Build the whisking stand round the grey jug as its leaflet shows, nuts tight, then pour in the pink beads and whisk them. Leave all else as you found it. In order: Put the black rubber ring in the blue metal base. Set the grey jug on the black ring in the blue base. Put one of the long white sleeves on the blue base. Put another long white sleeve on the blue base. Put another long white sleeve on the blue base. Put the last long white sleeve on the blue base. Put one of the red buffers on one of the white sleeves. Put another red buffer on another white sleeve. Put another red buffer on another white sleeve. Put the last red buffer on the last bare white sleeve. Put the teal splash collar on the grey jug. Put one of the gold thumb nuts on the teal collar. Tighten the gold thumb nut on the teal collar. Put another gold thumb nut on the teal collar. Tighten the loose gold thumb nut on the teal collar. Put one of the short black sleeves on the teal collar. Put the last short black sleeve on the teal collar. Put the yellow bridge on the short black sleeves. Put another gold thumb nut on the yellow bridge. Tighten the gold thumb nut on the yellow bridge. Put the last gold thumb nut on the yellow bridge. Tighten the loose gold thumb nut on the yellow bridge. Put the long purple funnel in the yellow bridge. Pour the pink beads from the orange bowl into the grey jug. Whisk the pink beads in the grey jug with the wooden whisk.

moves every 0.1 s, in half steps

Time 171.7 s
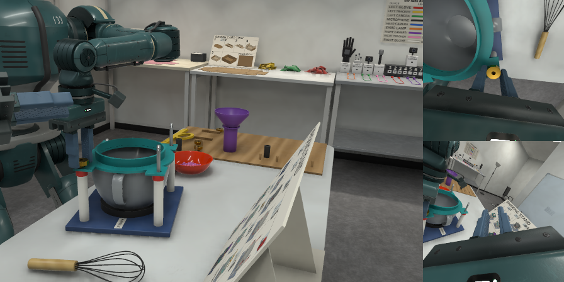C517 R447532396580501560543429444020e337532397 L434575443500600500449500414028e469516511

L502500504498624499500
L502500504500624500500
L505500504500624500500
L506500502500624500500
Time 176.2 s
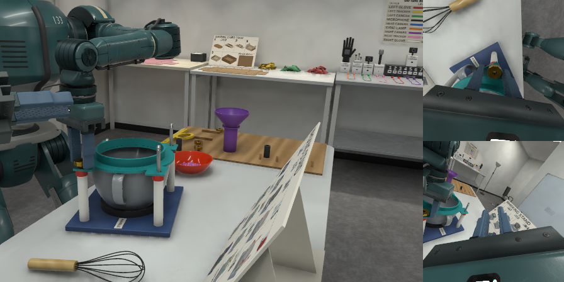C517 R447532396580501560543429444020e337532397 L435575443500600499427501568039e469515511

L500500500500510500460
L500500500500550500500
L500500497500596500500
L501500496498618499500
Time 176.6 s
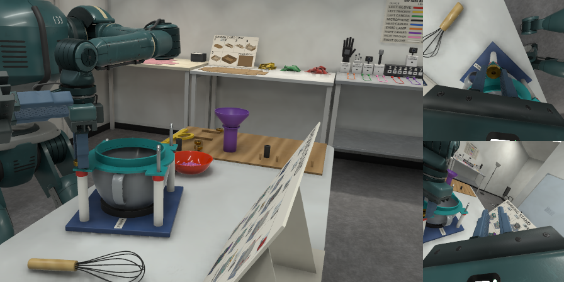C517 R447532396580501560543429444020e337532397 L435575443500600499465501594029e469515511

L502500494498622499500
L501500496498624499500
L499500494497624500500
L499500494497624500500
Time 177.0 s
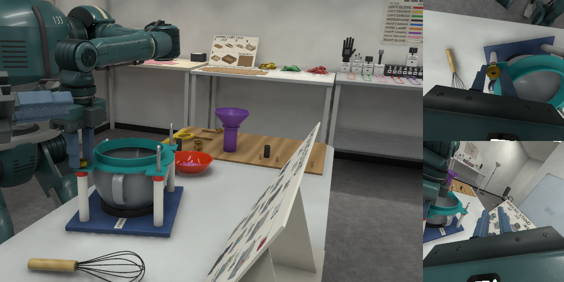C517 R447532396580501560543429444020e337532397 L435575443500600500551500586029e469516511

L496500495497624500500
L496500495497624500500
L495500496496624502500
L495500496496624502500
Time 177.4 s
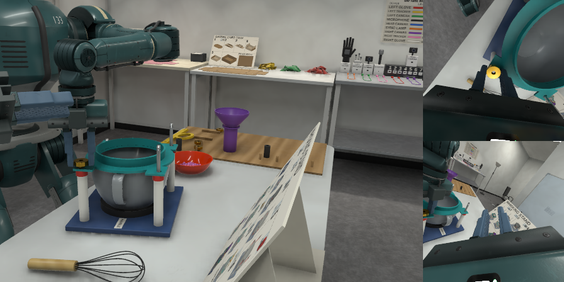C517 R447532396580501560543429444020e337532397 L435575443500600500599500514029e469516510

L494500498496626502500
L496500499498624503500
L494500501499624502500
L494500501499624502500
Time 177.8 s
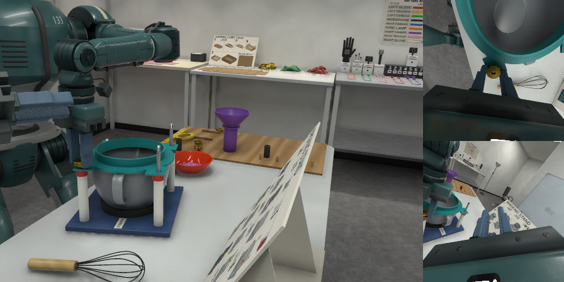C517 R447532396580501560543429444020e337532397 L434575443500600500573500431029e469517511

L496500502499626502500
L496500502499626502500
L498500503499624502500
L499500504499624502500
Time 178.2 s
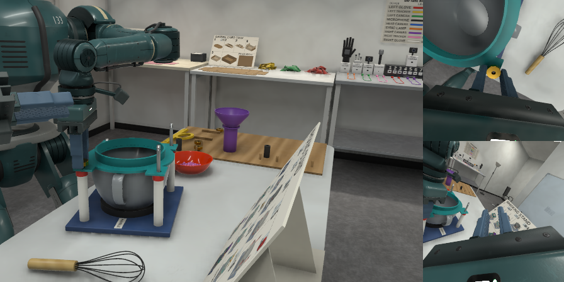C517 R447532396580501560543429444020e337532397 L434575443500600500492500400029e469517511

L499500504499620502500
L500500500500476500500
hold
hold
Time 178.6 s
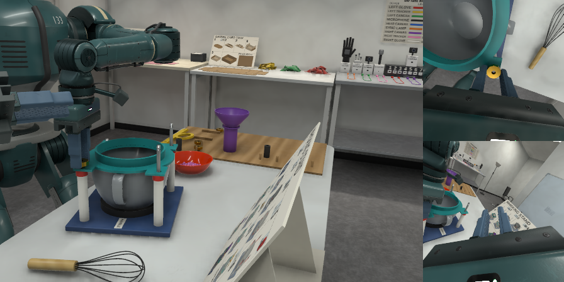C517 R447532396580501560543429444020e337532397 L434575443499600499491499400028e469517511

hold
hold
L502500501501514498500
L502500501501528498500
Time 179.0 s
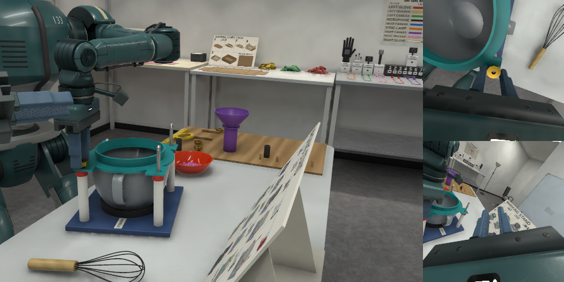C517 R447532396580501560543429444020e337532397 L434575443499600499486499401028e469517511

L502500501501536498500
L502500501501536498500
L502500501501528498500
L502500501500518500500
